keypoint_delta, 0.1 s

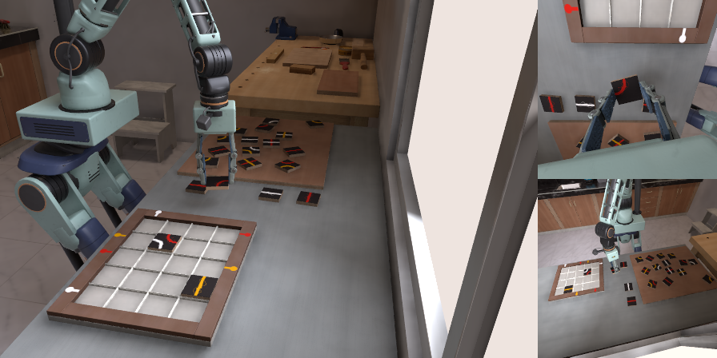R -120 488 977, 0 100 1, -100 0 -8, 54. Base. Camera 573, 1 45 89, 100 -2 0

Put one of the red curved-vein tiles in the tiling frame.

R473503456493501492506501505 B500500500
